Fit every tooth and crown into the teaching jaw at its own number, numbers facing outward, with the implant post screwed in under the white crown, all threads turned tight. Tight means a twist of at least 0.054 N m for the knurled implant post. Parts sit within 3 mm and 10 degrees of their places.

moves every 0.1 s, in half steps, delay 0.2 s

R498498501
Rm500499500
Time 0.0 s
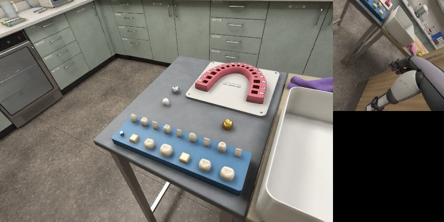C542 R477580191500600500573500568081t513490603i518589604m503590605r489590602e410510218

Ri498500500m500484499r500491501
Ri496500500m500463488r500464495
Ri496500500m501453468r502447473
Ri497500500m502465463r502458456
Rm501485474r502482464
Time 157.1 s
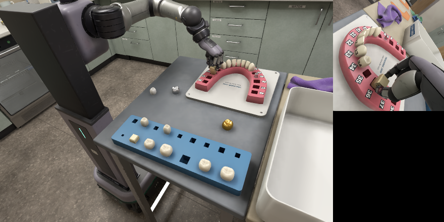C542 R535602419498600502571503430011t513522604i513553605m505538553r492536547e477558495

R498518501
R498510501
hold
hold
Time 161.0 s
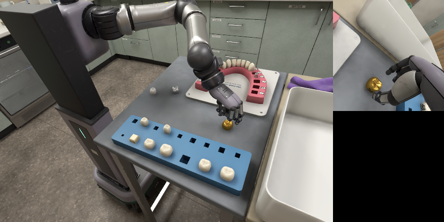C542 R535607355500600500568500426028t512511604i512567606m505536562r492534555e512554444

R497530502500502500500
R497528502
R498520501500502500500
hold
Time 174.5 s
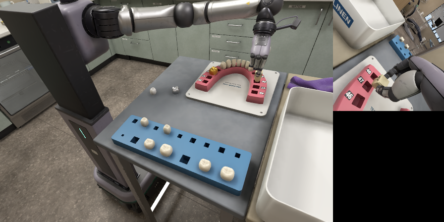C542 R567594390499600499454499411009t513523604i513552605m506538553r492536547e511559449

hold
R498502501
hold
hold
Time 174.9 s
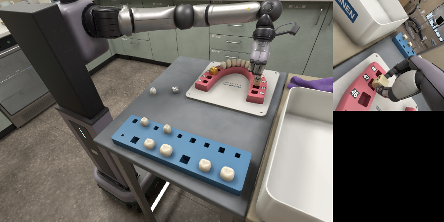C542 R567598390500600500454500411009t513523604i513552605m506538553r492536547e511561449

hold
hold
hold
R496496498
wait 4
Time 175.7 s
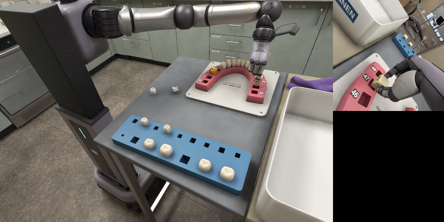C542 R567598390500600500454500411009t513523604i513552605m506538553r492536547e511561449

R496500501502502499500
R494502499
R494502499503504498500
R496502498506504498500
R496506498
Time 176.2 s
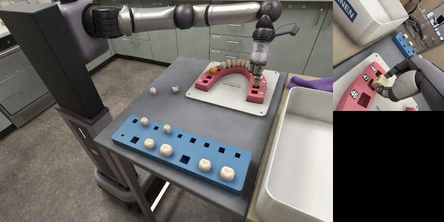C542 R566598390500600501453501412009t513523604i513552605m506538553r492536547e511561449

R497510500
R497516500
R498520501
R498522501
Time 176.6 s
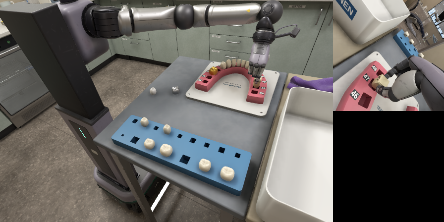C542 R566600389501600503451503413009t513523604i513552605m506538553r492536547e511560448

R498524501
R498522501
R497518500
hold
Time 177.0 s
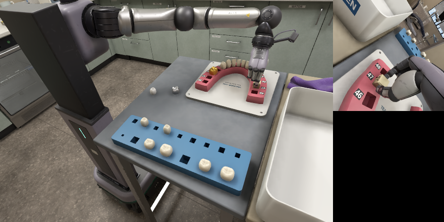C542 R566604389501600503452503413009t513523604i513552605m506538553r492536547e511562448

hold
R497502502
Rt502511497i501490497r500501499
hold
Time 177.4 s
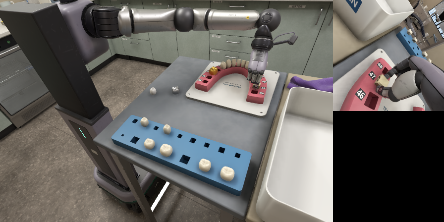C542 R566605389501600503452503413009t513523604i513551605m506538553r492536547e511563447

hold
Rt501506499i501495499
R498500501t499500500i500499500r500499501
R498498501t500499500i500502500
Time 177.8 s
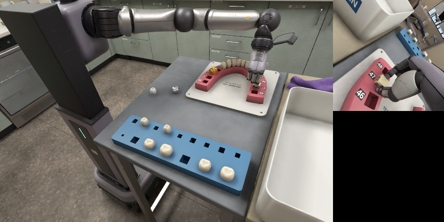C542 R566605389501600503452503413010t513523604i513551605m506538553r492537546e511563448

R498494501t500498500i500503500e498506497
R498486501t500497500i500504500
R497476500t500493500i500510500m500500502r500500502
R495458496t500491500i500512500m500499505r500499504
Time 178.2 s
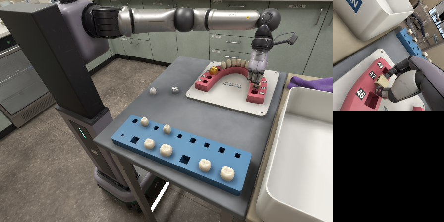C542 R566605389501600503452503413013t513520605i513554605m506538553r492536547e511563448

R490446490r500498505
R479442466t500497500i500505500m499500505r500499505
R464448438m499500505r500499504
R447462407m500499504e503496476
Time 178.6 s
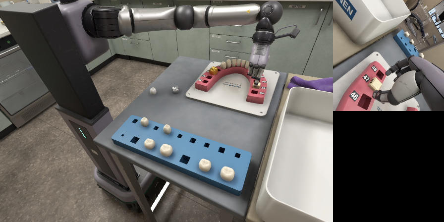C542 R566599388501600503452503413027t513512605i513566605m506537557r492534552e511561448

R436476388497500500500
R430488378
R427494375
R427496375e505500438
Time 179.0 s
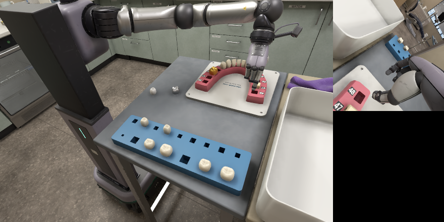C542 R558593373501600503452503413027t513512605i513566605m505536562r492533555e512559445

R429498374498500501500e503502427
R429498374497500502500e499502422
R429498374496502501500
R429498374
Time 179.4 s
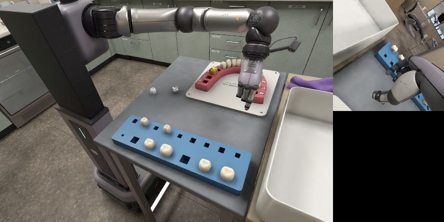C542 R546593352501600502452502413027t513512605i513566605m506536562r492533555e513559435

R427498375
R427504375497500500500
R431512380
R439528392
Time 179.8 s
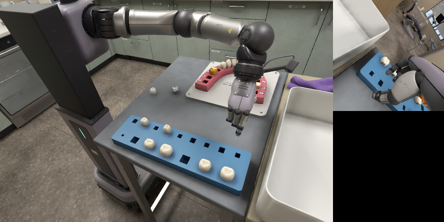C542 R534593330500600501451501413027t513512605i513566605m506536562r492533555e512557421

R449544409498500501500
R465556439
R480560468
R493552490
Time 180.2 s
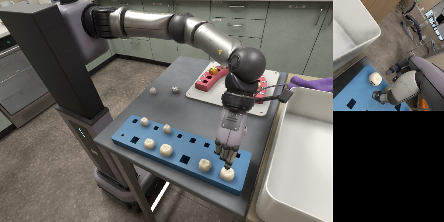C542 R524598312500600501451501413027t513512605i513567605m506536562r492533555e507555405

R498538501
hold
R498508504
hold
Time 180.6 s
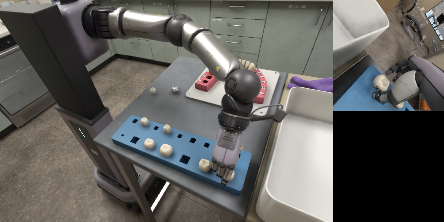C542 R523607310500600500451500413027t513512605i513567605m506536562r492533555e505555400

hold
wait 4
R499498506
hold
hold
